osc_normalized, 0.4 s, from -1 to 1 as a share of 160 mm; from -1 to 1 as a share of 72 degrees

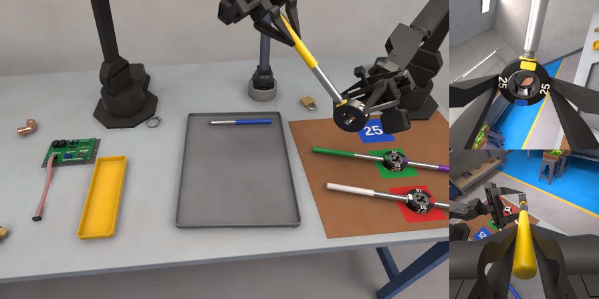R 341 -9 384, 49 57 -66, 72 -69 -6, 15. L 432 105 277, 75 -66 3, -43 -53 -73, 59. Camera 839 -132 647, -67 -1 -75, 2 100 -2

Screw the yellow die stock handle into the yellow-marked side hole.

[-0.018, 0.018, 0.009, 0.339, 0.395, -0.440, 0.84, -0.004, -0.004, 0.000, -0.001, 0.001, -0.002, -0.50]
